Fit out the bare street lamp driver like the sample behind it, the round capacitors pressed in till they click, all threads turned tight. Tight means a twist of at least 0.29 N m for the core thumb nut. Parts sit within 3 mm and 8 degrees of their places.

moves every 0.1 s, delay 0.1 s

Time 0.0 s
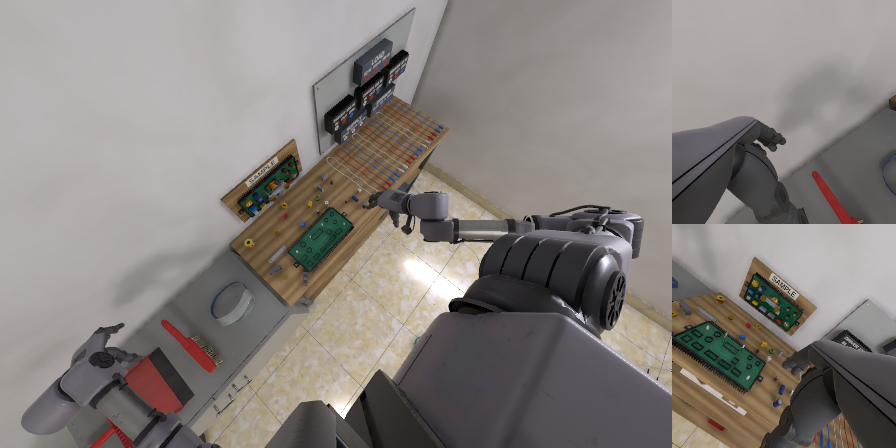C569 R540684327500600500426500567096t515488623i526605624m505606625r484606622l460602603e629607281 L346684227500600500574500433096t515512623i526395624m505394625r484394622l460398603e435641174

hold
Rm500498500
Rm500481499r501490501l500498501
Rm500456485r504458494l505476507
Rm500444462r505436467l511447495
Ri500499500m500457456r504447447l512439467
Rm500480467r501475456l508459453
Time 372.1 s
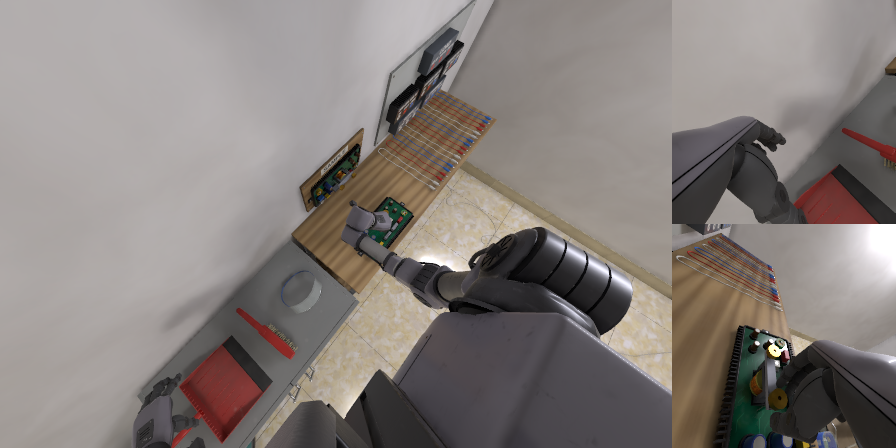C569 R545728337501600498590500543031t512523624i523570626m505567625r488542557l472539552e564652266 L405673198491600498563504422096t515512623i526395624m505394625r484394622l460398603e466620110

R492498507501436502500r500499506l500499505
R487497510501438503500r500500504l500500504
R481497510501438505500t501501500r500500503
R478499508500437505500
R498502499499443501500i500501500
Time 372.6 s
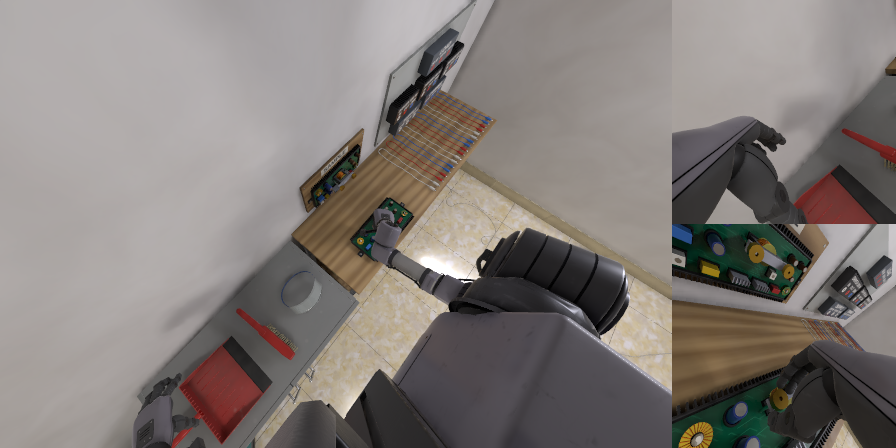C568 R543727338501600500501500600031t515524624i523570625m505569625r489540565l473538559e588648254 L404673198491600499563505422096t515512623i526395624m505394625r484394622l460398603e467620110

R505500498500451501500
R500499501500457502500i500499500
R499500500499459501500
R501500500499460500500
R501500500499459500500
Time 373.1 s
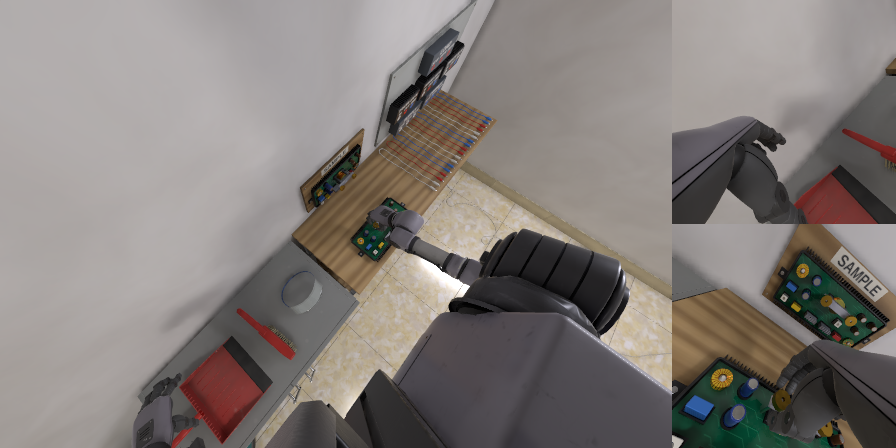C568 R544727338501600501425500566031t515524624i522569625m505569625r489540566l473538559e604641263 L404673198491600499563504422096t515512623i526395624m505394625r484394622l460398603e466620110

R500500500498458500500
R500500499498454500500
R500499500498451501500
R500499500498446501500
R500498500498442500500
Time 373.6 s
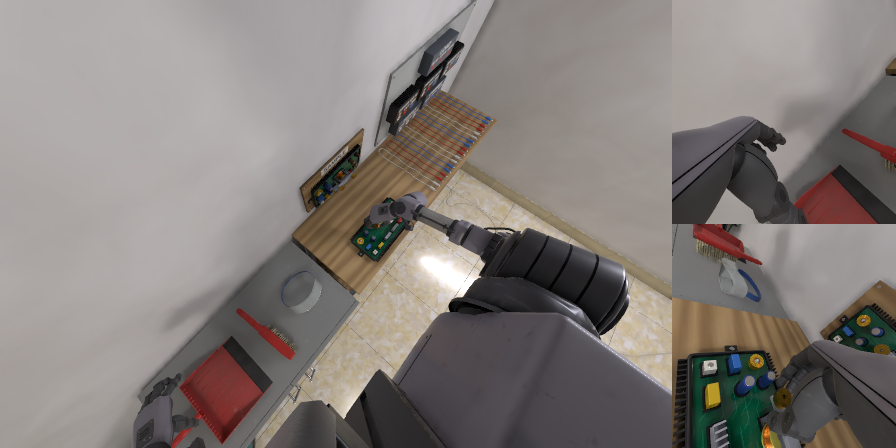C568 R544728338501600502400501490031t515524624i522569625m505569625r489540566l473538559e606635283 L404673198491600499563504422096t515512623i526395624m505394625r484394622l460398603e466620110

R499498500498440500500
R499499499497440500500
R498499501498437500500t497501500
R496498503499438500500t494501500
R493498503499438500500
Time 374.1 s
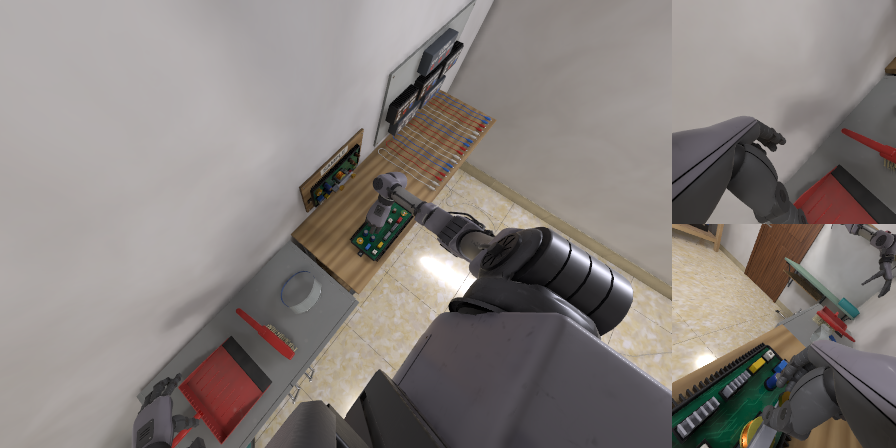C569 R546728337500600501463501407028t524527624i522569625m505569625r489540566l473538559e583641296 L405673198491600498563504422096t515512623i526395624m505394625r484394622l460398603e467620110

R490498503499440500500t486496501
R489499502499457500500t485491501
R499500498499482498500t494495500
R503499500t501499500
Rt504500500
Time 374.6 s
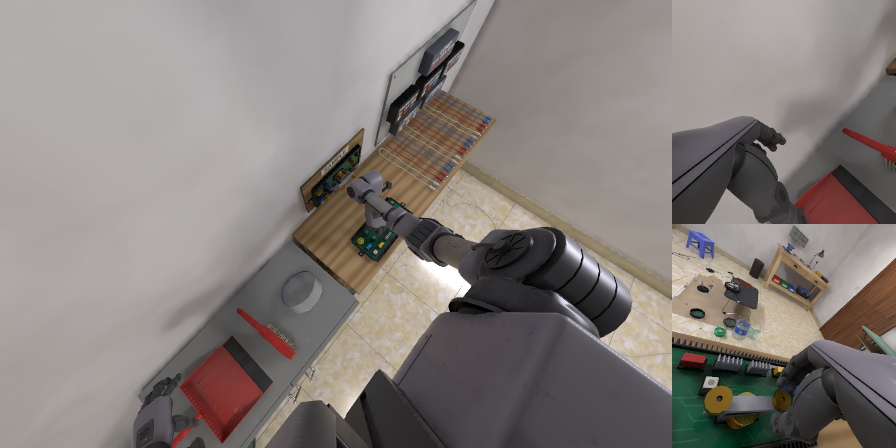C569 R545727338500600500532500405031t511523624i522569625m505569625r489540566l473538559e563645295 L405673198491600499563504422096t515512623i526395624m505394625r484394622l460398603e467620110

hold
hold
R500500500500502500500t501503500i500498500m500497500
R500500500500504500500t501504500i500496500m500495500
R500500500500507500500m500495500
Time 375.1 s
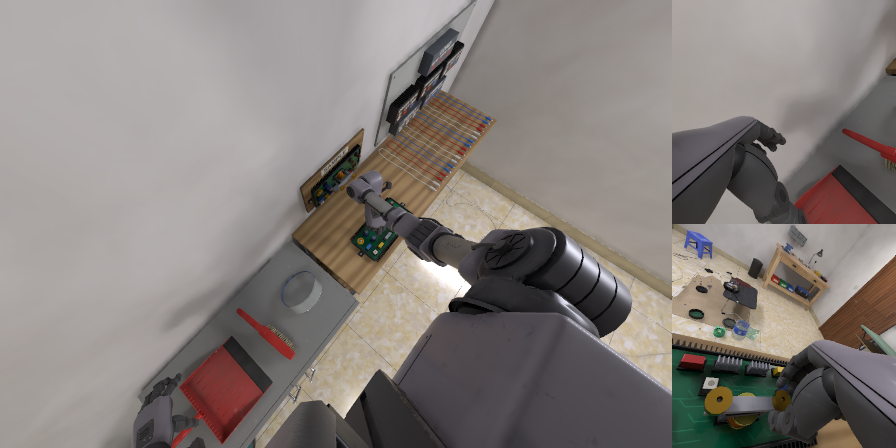C568 R544727338500600500531500405030t515524624i522569625m505569625r489540566l473538559e562645295 L404673198491600499563504422096t515512623i526395624m505394625r484394622l460398603e467620110

R500500499500510500500t500504500i500496500m500495500
R500500499500519500500i500496500m500495500
R501500500500530500500t500499500i500496500m500495500
R501500500500542500500i500496500m500495500
R501500499500553501500t501501500i500501500m500499499
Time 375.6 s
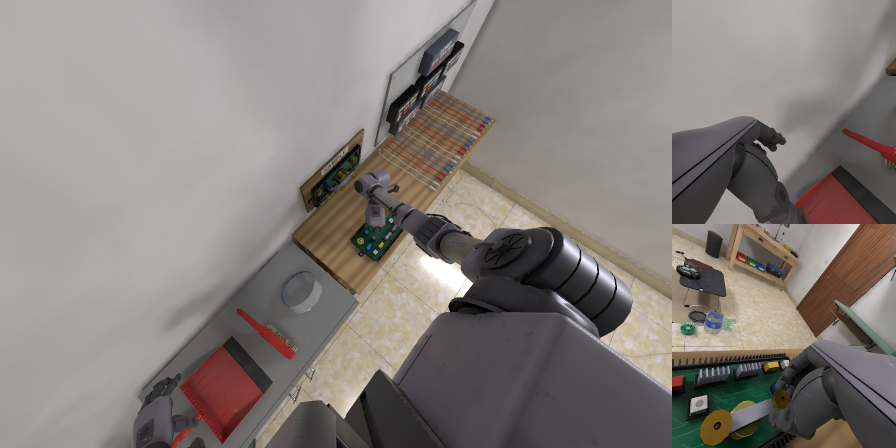C568 R544727338501600501495501400020t515527624i522562625m505562626r489540566l473538559e568644297 L404673198491600499563504422096t515512623i526395624m505394625r484394622l460398603e467620110

R500500500500557501500t501507499i500499499m500496498r500500499
R501500500500557501500t503514497i500496498m500495497r500500497l500500498
R503500499499559501500t505517496i499493498m500494497
R504500497499559501500r500500497l500500497
R503501497500559501500i499493498m500496498r500500497
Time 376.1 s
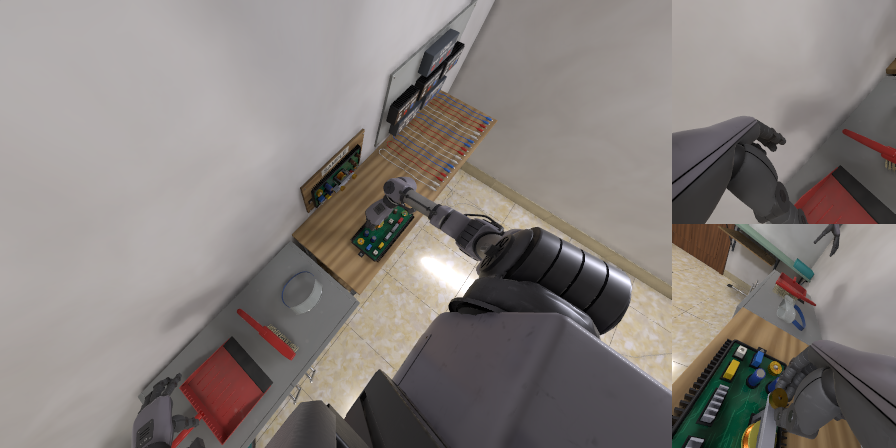C568 R544727338501600500413501451014t510532623i522563625m505558624r489540563l473538557e594638293 L404673198491600499563504422096t515512623i526395624m505394625r484394622l460398603e466620110

R502501496500558500500t505511497i499492498l500500498
R501501495500553501500m500495499r500500497l500500498
R501501496500548501500r500501497l500500498
R500501496501545501500
R499501496501543500500r500501497l500501498
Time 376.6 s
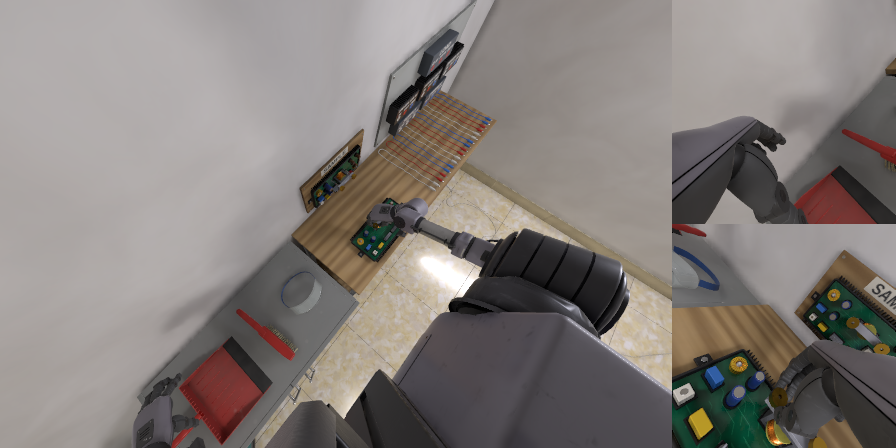C568 R544727339501600499410501544013t510532623i522563625m505557624r488541559l473538554e608637276 L404673198491600499563504422096t515512623i526395624m505394625r484394622l460398603e466620110

R498500496501541500500
R497500496501532501500
R497500497501516501500t504511497r500501499l500501498
hold
hold
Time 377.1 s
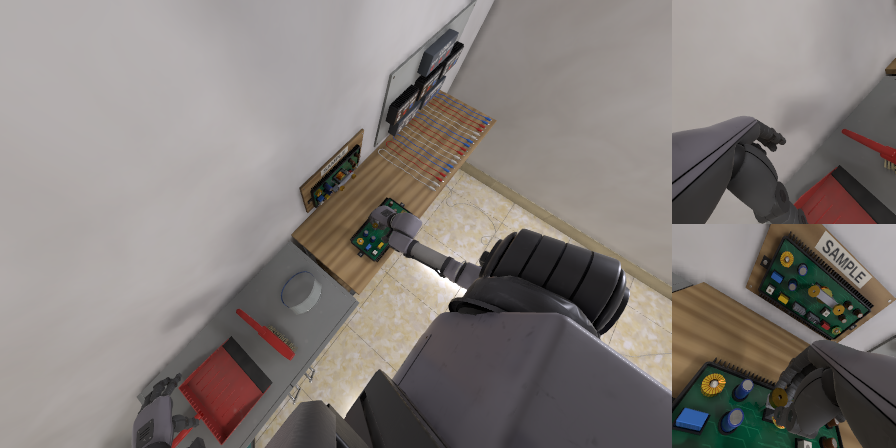C568 R544727338500600500443500582013t510532623i522563625m505557625r488542556l472539552e602642261 L405673198491600499563504422096t515512623i526395624m505394625r484394622l460398603e466620110

R499500499
hold
hold
hold
R499500499
hold
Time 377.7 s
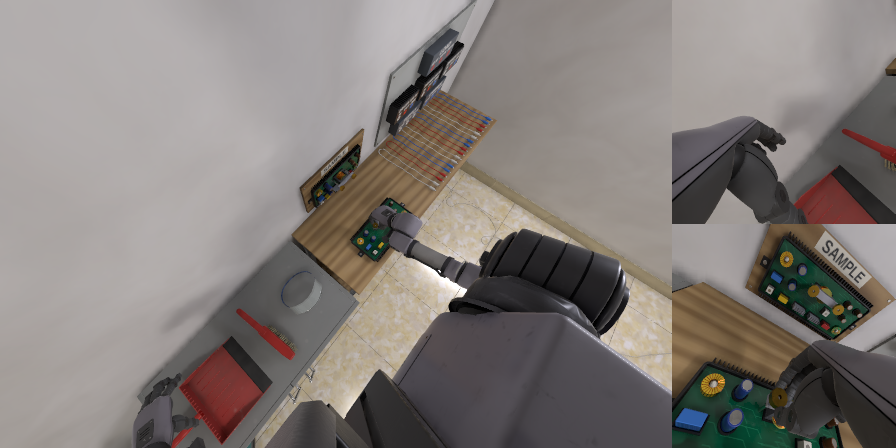C568 R545727339500600500443500582013t510532623i522563625m505557625r488543556l472539551e602642261 L404673198491600499563504422096t515512623i526395624m505394625r484394622l460398603e466620110

hold
hold
R498500498500498500500t503509498l500501500
R497500497500494500500t501504499i500497499m500498499
R497500497500481500500t500499500i500501500m500501500l500499500
R497501497500468500500l500499500
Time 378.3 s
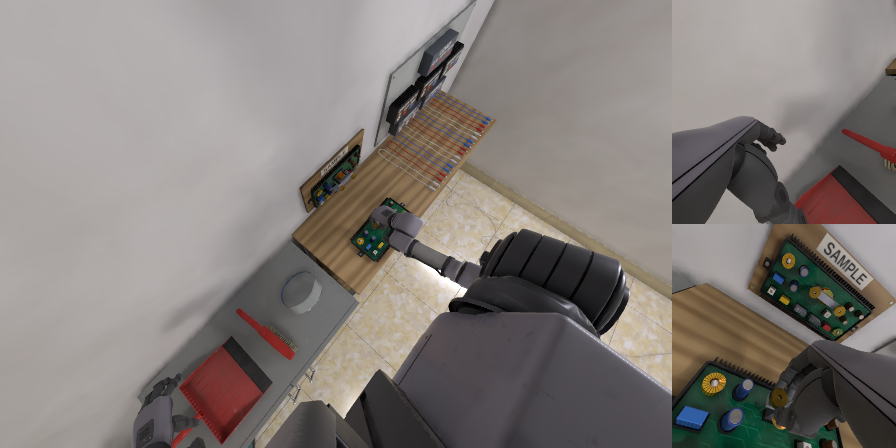C568 R545727338500600500440500580014t510532623i522563625m505557625r488543556l472540551e603642261 L405673198491600499563504422096t515512623i526395624m505394625r484394622l460398603e466620110

R498501497499459500500t501499500i500501500
R499501496499457499500t501499500i500501500m500501500
R500501497499455500500t501498500i500502500m500501500
R500501496499450500500t501494500i501506500m500506500r500499502l500500501
R500500497499446500500t504493501m500510500r500499505l500499504
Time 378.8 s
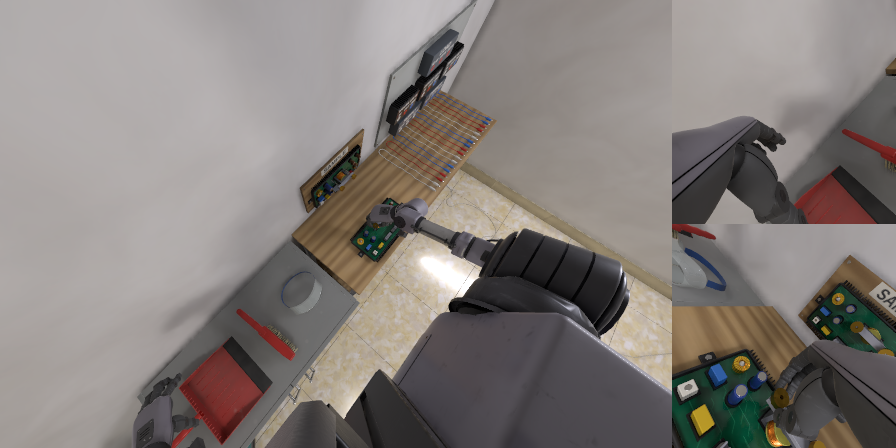C568 R544727338501600501403501524019t509529623i522566626m505560625r488543556l472539551e608636278 L404673198491600499563504422096t515512623i526395624m505394625r484394622l460398603e466620110

R500500498499445501500t504495501i500503500m500511500r500499505l501498505
R500499500499452501500t504499501r500499505l500498505
R499498501499473500500i500499500m500501500r500499505l500500505
Rm500498500r500499505
hold
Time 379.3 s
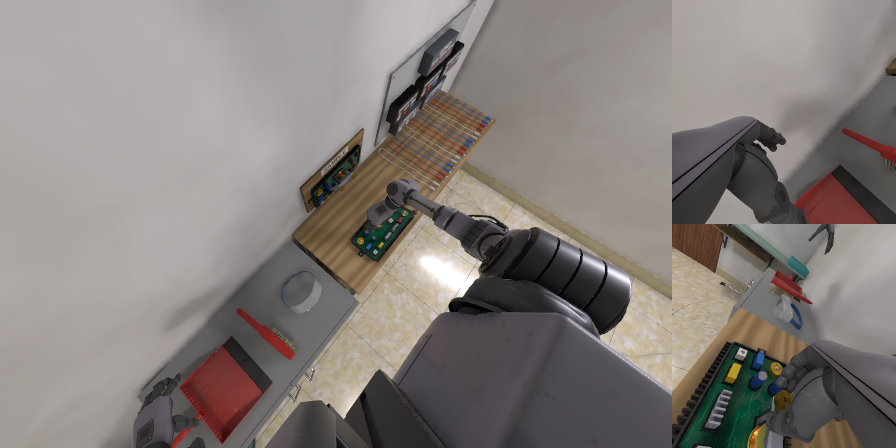C568 R544727337500600500416500445034t516522625i523570625m505572625r489541563l473537557e596637293 L404673198491600499563504422096t515512623i526395624m505394625r484394622l460398603e467620110

Rt498503499l500500501
Rt498505500i500497500m500498501
Rt499506500i499495500m500496501
Ri499494500m500495500
R498501501t498508499i499494500m500494500
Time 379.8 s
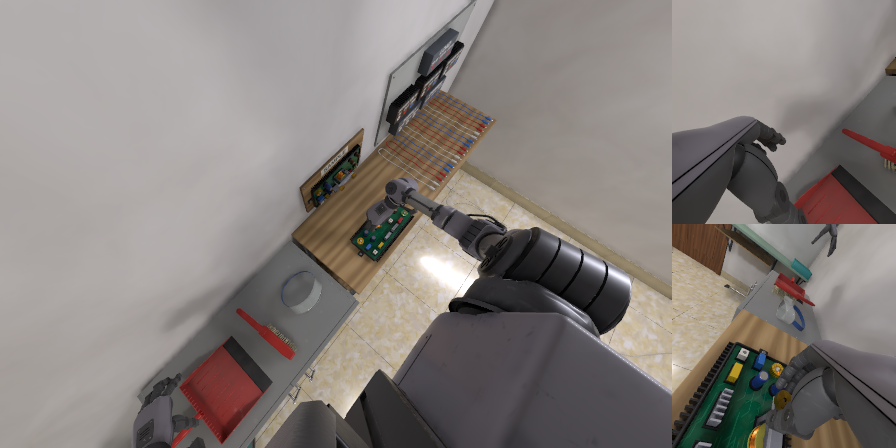C568 R545727337500600500417500444027t517525625i522566626m505567626r489540566l473538559e595638293 L405673198491600499563504422096t515512623i526395624m505394625r484394622l460398603e466620110

Rt498508499i499494500m500494500
Ri499494500m500499500
Rt498508499i499494500
Rt498508499i500499499m500501499
Rt498508499i500500499
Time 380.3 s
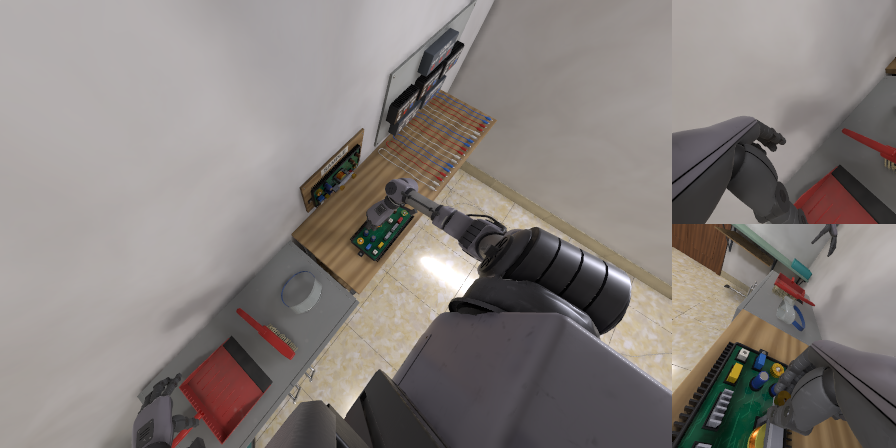C569 R544727337500600500417500444019t517528625i522560626m505565626r489540566l473538559e595638293 L404673198491600499563504422096t515512623i526395624m505394625r484394622l460398603e466620110

Rt498507498i499494498m500496499
R498500502t498513496i499489498m500492498r500500498l500500498
Rt499518493i499486496m500489496r500500497
Rt499519493l500500497
Rr500500497
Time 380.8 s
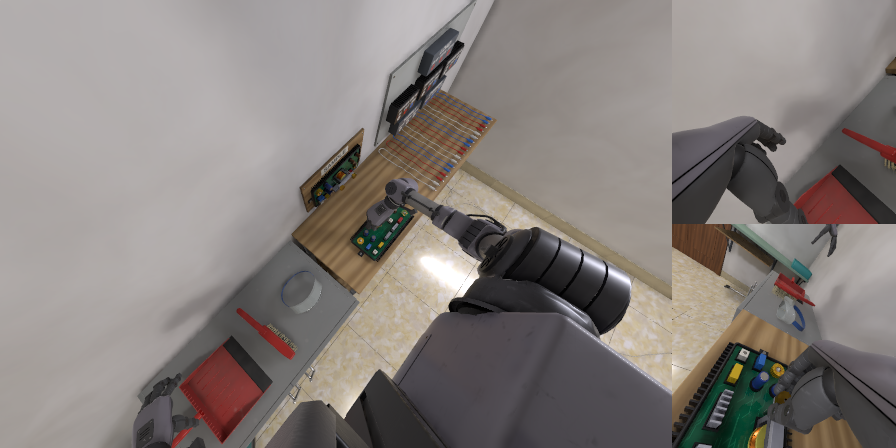C569 R544727337500600499417500444014t518531625i521557626m505563625r489540563l473538557e595638293 L404673198491600499563504422096t515512623i526395624m505394625r484394622l460398603e466620110

Rm500492497r500500497l500500498
Ri499490497l500500498
Rr500500497l500500498
hold
Ri499490496r500501497l500501498
hold
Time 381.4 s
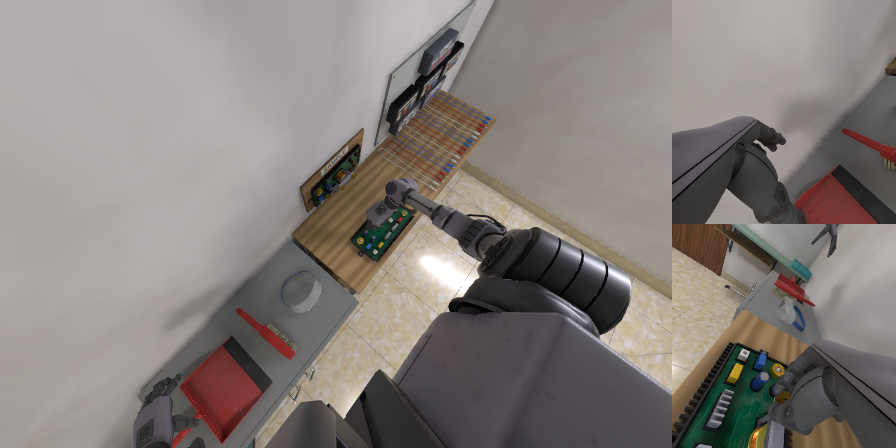C569 R544727337500600499417500444014t518532624i521557626m505563625r489540559l473538554e595638293 L404673198491600499563504422096t515512623i526395624m505394625r484394622l460398603e466620110

hold
R498499503501508500500t499523492i499488495m500489496r500501499l500501498
R498499503501516500500t502537482i498480491m500482491l500501499
R498499503501520500500t505548471i498474487m500476487
R498499504501520500500r500501499l500501499
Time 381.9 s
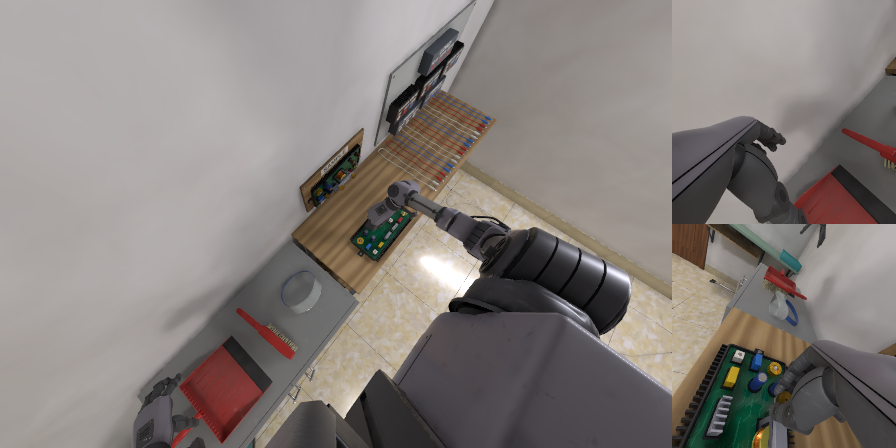C569 R545727336500600499410500456011t517534624i521555625m505563625r488542557l472539552e598637292 L405673198491600499563504422096t515512623i526395624m505394625r484394622l460398603e466620110

R498499505501520500500m500474486
R497497508502520501500t501535478i499482490m500473485
R497497508502520501500t500535478m500472484
R498497508502520500500t502538474m500474486
R499497508502520500500t502539474i498480489
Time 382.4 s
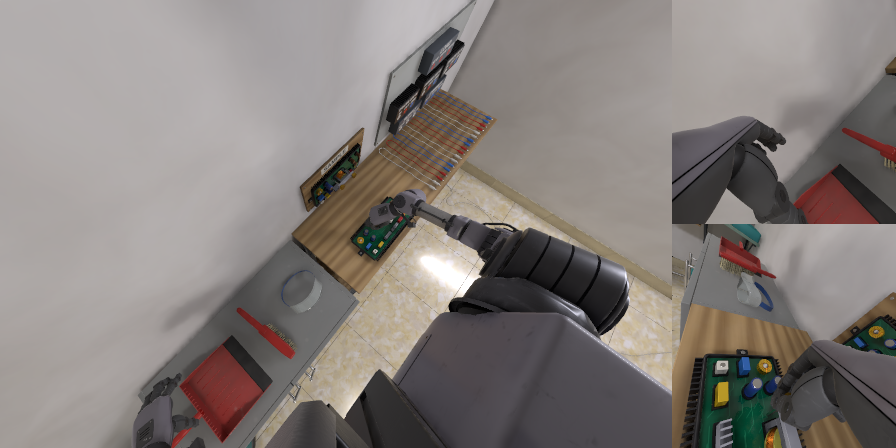C569 R544728336500600498401499490000t521542622i521548623m505562625r488543556l472540551e605635286 L404673198491600498563504422096t515512623i526395624m505394625r484394622l460398603e466620110

R500498508502520499500
R500498508501520499500m500474486
R502498508501519499500t501534476i498475486m500475486
R506498507502520499500i498473486
R507498506502520499500i498472485m500478487
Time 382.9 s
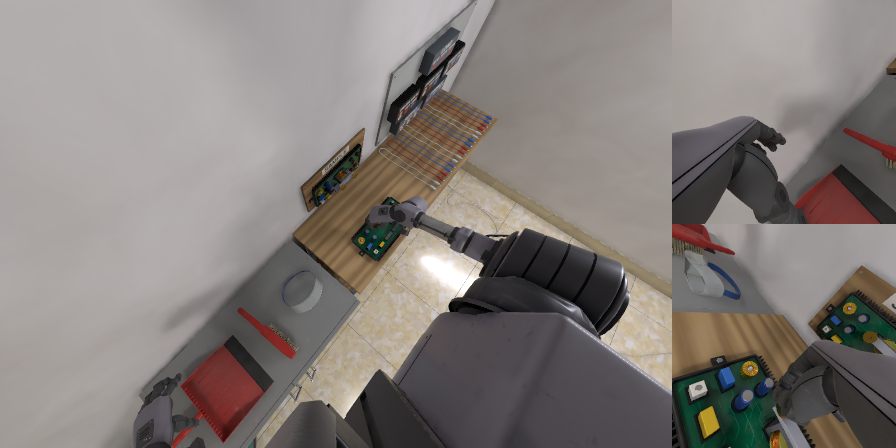C568 R538725335500600498403500524000t523550619i521554626m505557624r488543556l472540551e603634278 L400670197491600498563504422096t515512623i526395624m505394625r484394622l460398603e462617109

R507498506502520499500i498471485
R508498505501520499500t500532477i497469484
R508498504501520499500m500478487
R509498503501519499500t500532477
R509498502501519499500m500478487
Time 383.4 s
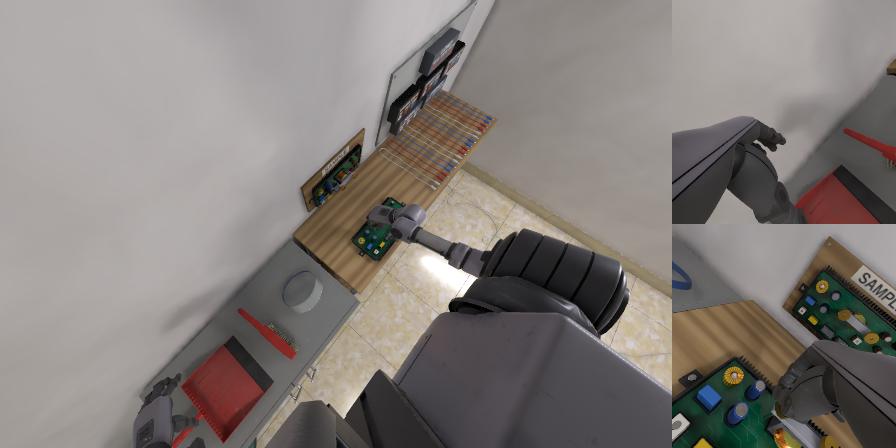C568 R537725336499600499417500556000t523551619i521557627m505556624r488543556l472540551e602637269 L400670197491600499563505422096t515512623i526395624m505394625r484394622l460398603e462617109

R509499501501520499500t500532476i497467483
R509499500501520498500m500478486
R509499499500520498500i497466483m500478486
R509499499500520499500
R509499498501519499500
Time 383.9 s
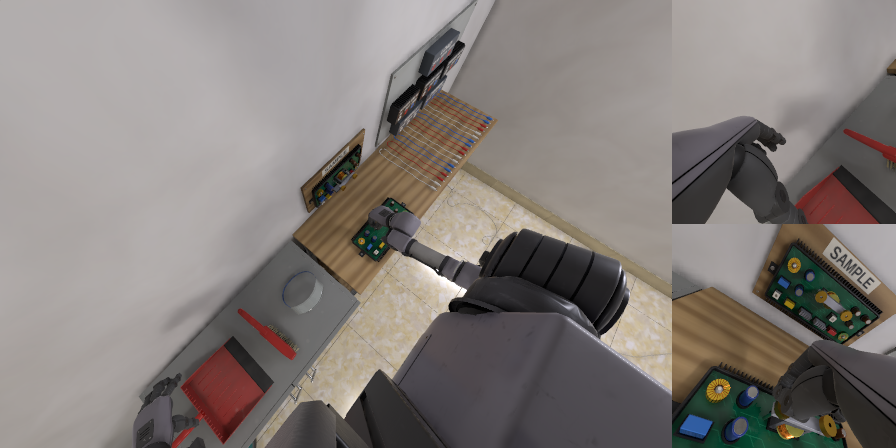C568 R542728338499600500442500581000t523552619i521557627m505556625r488543556l472540551e601643261 L404673198491600499563505422096t515512623i526395624m505394625r484394622l460398603e467620110

R509499498501514499500
R509499497500510499500t500532476m500477486
R509499497500508499500
R509499496500507499500
R508499495499507499500i497465483
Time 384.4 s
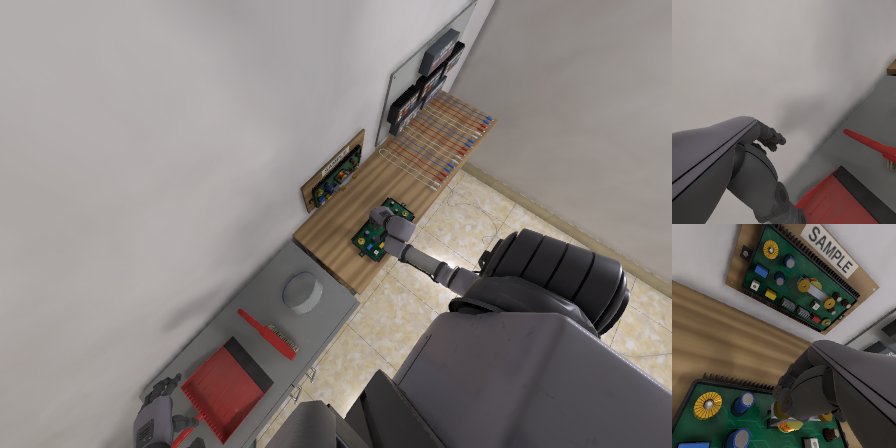C568 R542727339499600501460499592000t523552619i521557627m505555625r488543556l472540551e598645258 L404673198491600499563505422096t515512623i526395624m505394625r484394622l460398603e467620110

R508500495499507499500m500478485
R508500495500512499500t500533476i497464482
R508500495500517499500
R508500494499520498500
R508500494499519498500t500534475
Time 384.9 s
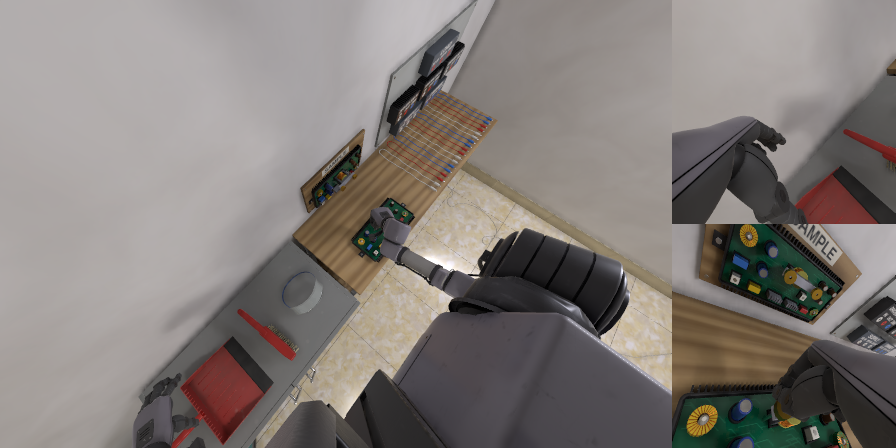C568 R542727339499600501479499598000t523551620i521558628m505555625r488543556l472540551e595646256 L404673198491600499563505422096t515512623i526395624m505394625r484394622l460398603e467620110

R503501498500497500500t501534474m500477485
hold
hold
Rm500483488
Rt504533475
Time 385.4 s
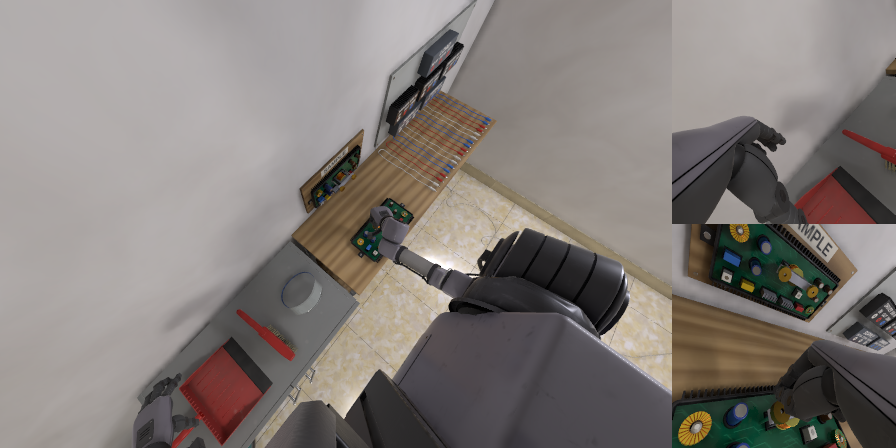C568 R542727341499600501480499598000t518552620i521558628m505549623r488543556l472540551e593646257 L404673198491600499563505422096t515512623i526395624m505394625r484394622l460398603e467620110

R501501497500500500500
hold
hold
R500500496m500485489
R500501499500500500500
hold
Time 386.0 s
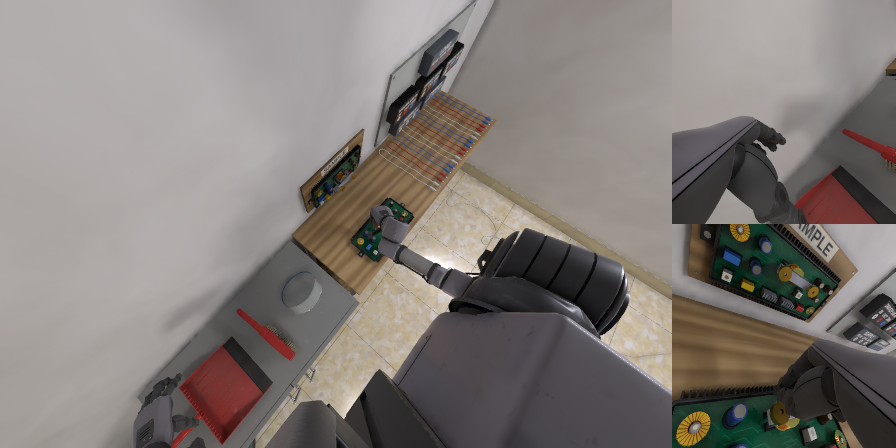C568 R542727341499600501480499598000t517553620i521558628m505548622r488543556l472540551e593646257 L404673198491600499563505422096t515512623i526395624m505394625r484394622l460398603e467620110

hold
R500499497t505532474
R500500499t505531474i497465483m500487491
Ri497466483
Rt505530474
R500500498t505530474i497467484
Rt505529474i497468485
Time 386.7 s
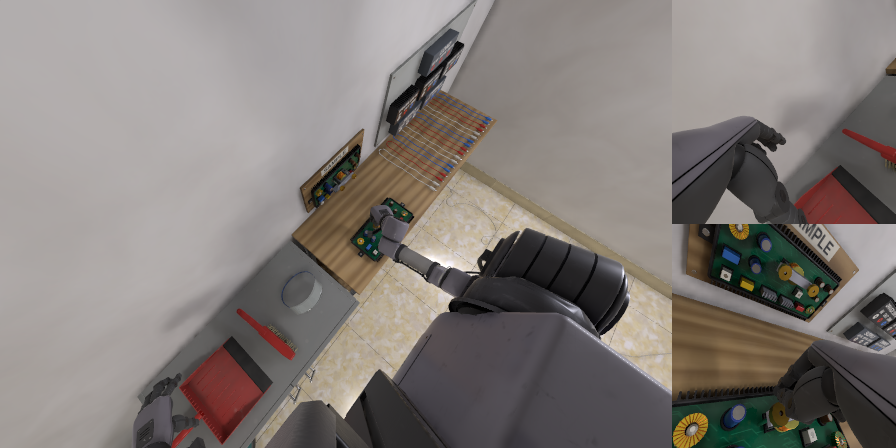C568 R542728342499600501480499598000t516552618i521557627m505545620r488543556l472540551e593647258 L404673198491600499563504422096t515512623i526395624m505394625r484394622l460398603e467620110

Rt503525478i498474489m500491493
Rt500505492i499492497m500504500r500498504l500499503
Rt497478502i501512502m500520505r500499506l500499504
Rt497465503i501516502m500521505r500498509l501497506
Rt497469504i502520502m500523506r500498507l501498506
Rt498470506m500513502r500499504l500499504
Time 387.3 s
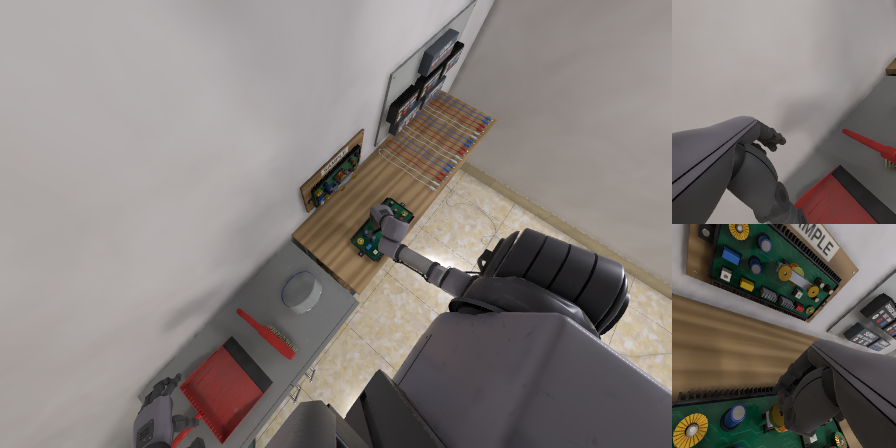C568 R542727342499600501479498598001t516546615i522564629m505559624r488541562l473539555e593647258 L404673198491600499563504422096t515512623i526395624m505394625r484394622l460398603e467620110

Rt498469508i501505499l500500503
Rt498467509
Rt499465509i500499498
Rt500465508i500498498
Rt500465507m500499500
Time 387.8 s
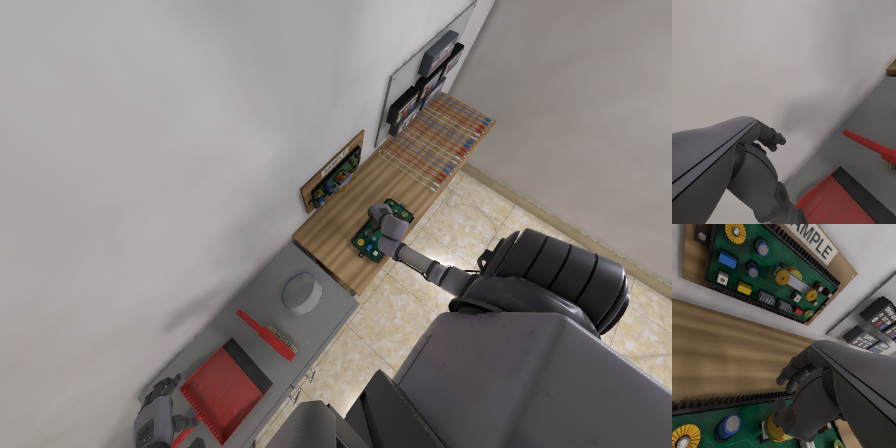C568 R541726344499600502479498598022t515537618i523575628m505572626r489540566l473537560e593647259 L404673199491600499563505422096t515512623i526395624m505394625r484394622l460398603e467620110

Rt501464506i500498499
Rt500464504
Rt499462503
R508506485498501499500t494465501
R509499483499500499500t494487499i500499499
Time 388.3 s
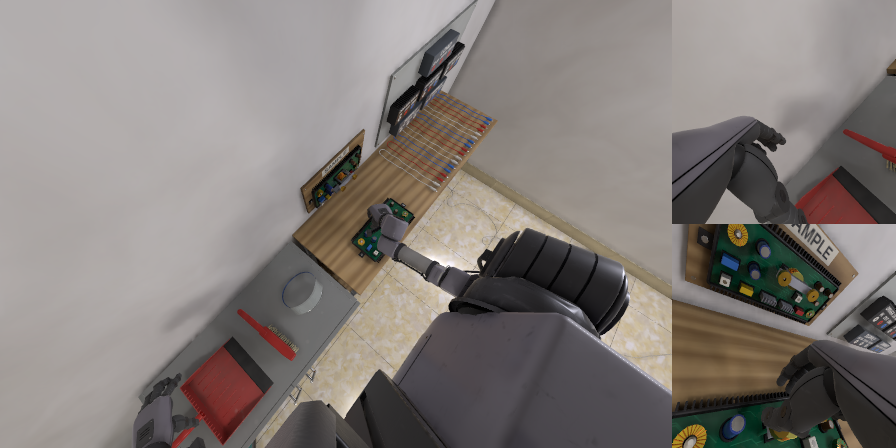C568 R541727342499600501480499598044t521513626i523572626m505571626r489540566l473537560e593647258 L404673198491600499563505422096t515512623i526395624m505394625r484394622l460398603e467620110

R504496485t497514499
R502499489499498500500t499522499
R501498497499493500500t500520499
R501496500500486500500m500498499
R500493500500477500500
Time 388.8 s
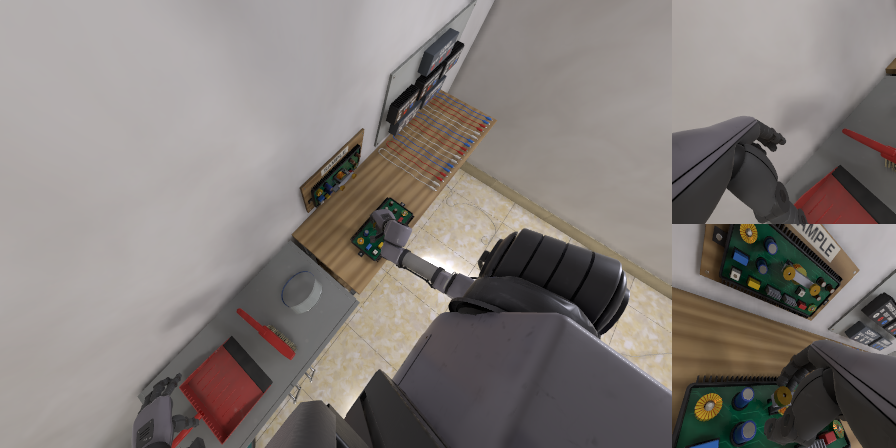C568 R544727336500600499476501597039t515518625i523571625m505572626r489540566l473537560e596645255 L404673198491600499563504422096t515512623i526395624m505394625r484394622l460398603e467620110

R500491500500468500500t500502500
R500492500500461501500
R500496500500457501500
R500499500499456500500
R500499500499454500500
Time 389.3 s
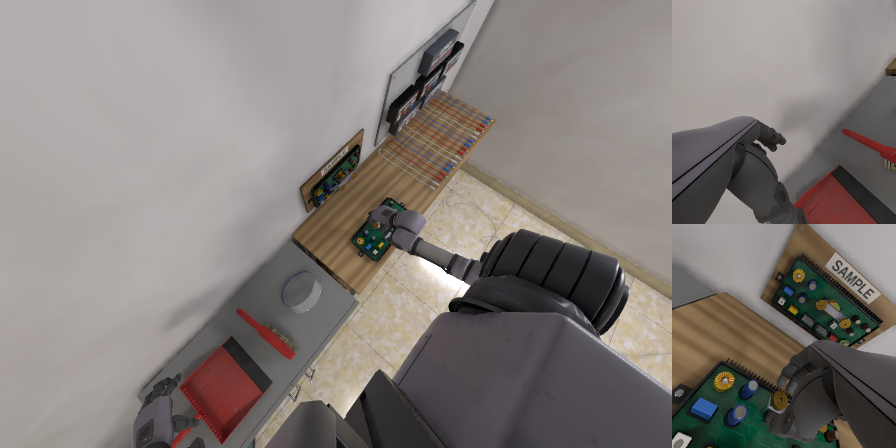C568 R544724336500600500426500568034t515522625i523571625m505571625r489540566l473537560e607639264 L404673198491600499563504422096t515512623i526395624m505394625r484394622l460398603e466620110

R500499500499454500500
R501503500499452501500
R500506500499451501500
R500507500499449501500
R499507500499451500500
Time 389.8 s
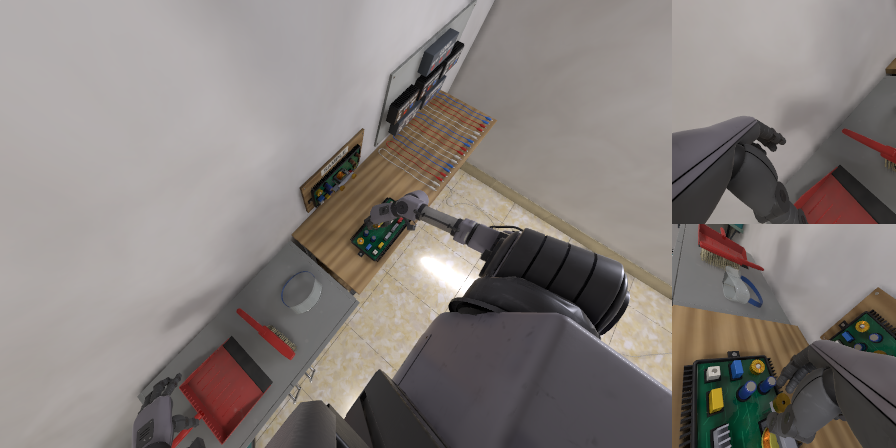C568 R544725336501600501401501489034t515522625i523571625m505571625r489540566l473537560e608634285 L404673198491600499563504422096t515512623i526395624m505394625r484394622l460398603e467620110

R499504500498467500500
hold
hold
hold
R500500500500500500500
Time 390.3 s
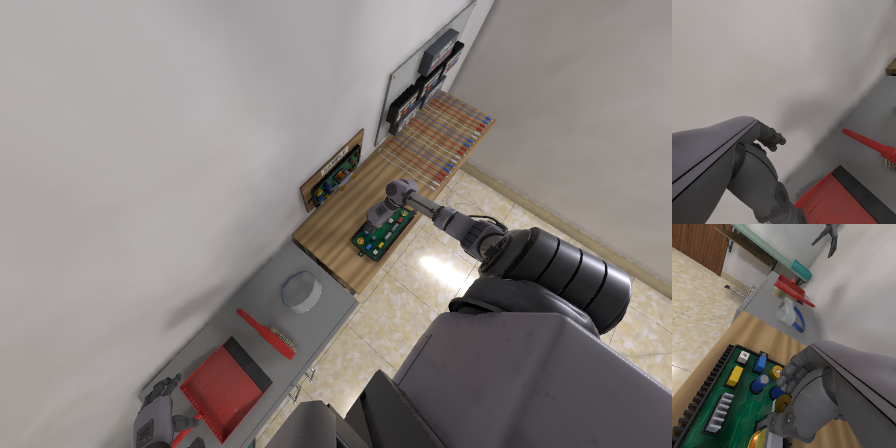C568 R544727336500600499417500444034t515522625i523571625m505571625r489540566l473537560e596638292 L404673198491600499563504422096t515512623i526395624m505394625r484394622l460398603e467620110

R500500500
R500500502t500503500i500497500m500497500
R499500505t500505500i500495500m500495500
R498499506t500505500
Rt500505500i500495500m500495500
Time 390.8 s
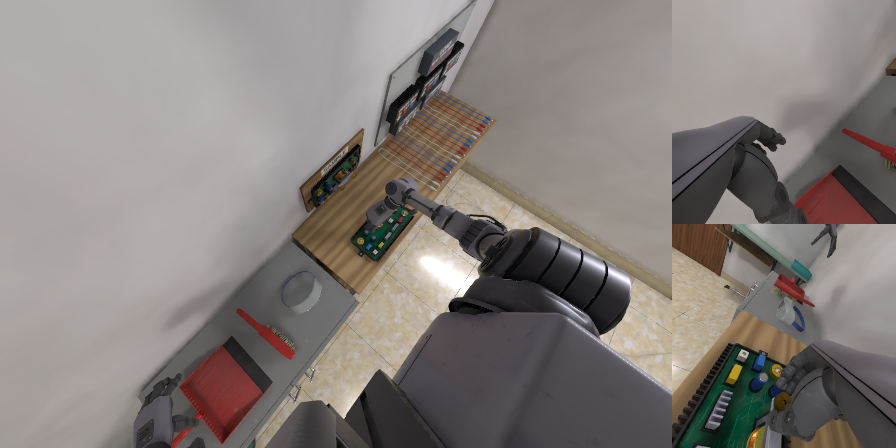C568 R544727337500600499417500444028t515525625i522568625m505568625r489540566l473537560e596638293 L404673198491600499563504422096t515512623i526395624m505394625r484394622l460398603e467620110

Rt500505500i500495500m500495500
Rt500500499i500495500m500495500
Rt500499500i500495500m500495500
Rt500501500i500499500m500499500
Rt501509498i500498499m500498499l500500499
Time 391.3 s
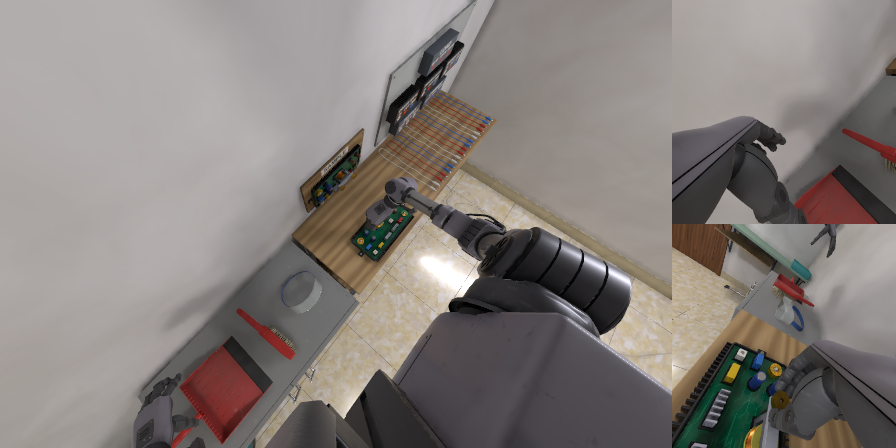C568 R544727337500600499417500444020t515526624i522562626m505561626r489540566l473537560e595638293 L404673198491600499563504422096t515512623i526395624m505394625r484394622l460398603e467620110

Rt501516496i500496498m500496498r500500497l500500497
Rt502520494i499492497m500493496
Rt502518495r500500497
Rm500492497r500500497l500500498
R500500500500504500500t503528490i499487496m500488495l500500498
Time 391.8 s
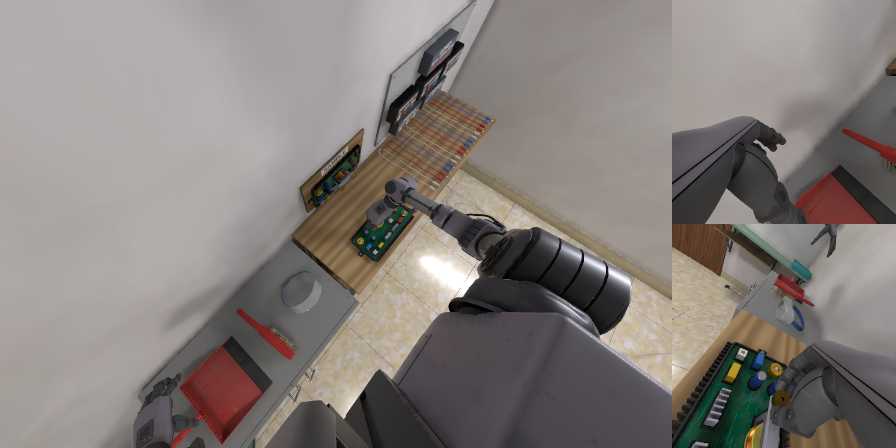C568 R544727338500600499417500444017t515530624i522562625m505561625r489540563l473537557e595638293 L404673198491600499563504422096t515512623i526395624m505394625r484394622l460398603e466620110

R500500500500511500500t506542478i498479491m500480490r500500497l500500498
R499500499500517500500t507547472i498475489m500477487r500501497l500500498
R499500499500519500500t508547472i498475489m500476487l500501498
R499500500500519500500i498475488r500501497l500501498
R498500500500519500500r500501498l500501498
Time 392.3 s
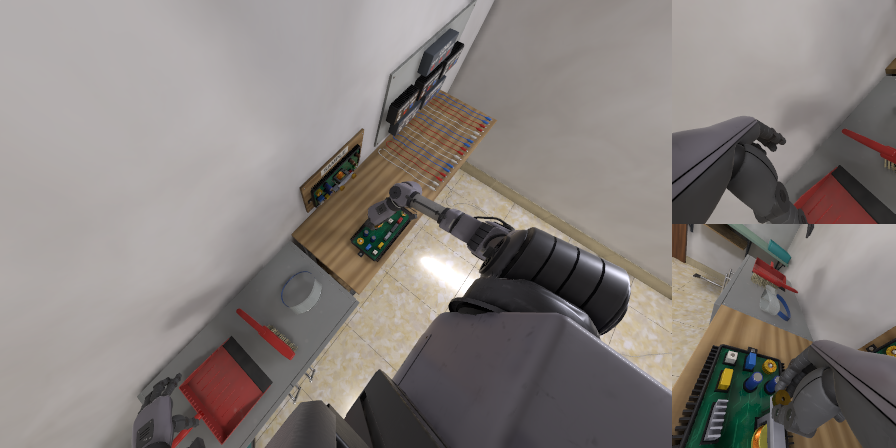C568 R544727337500600499406500465014t513532624i522561625m505561625r488541558l473538554e600636291 L404673198491600499563504422096t515512623i526395624m505394625r484394622l460398603e466620110

R498500500500520500500r500501498l500501498
R498500500501519500500
R499500500501519500500
R499500500500519500500
R499500500500519500500t510547472r500501500l500501499
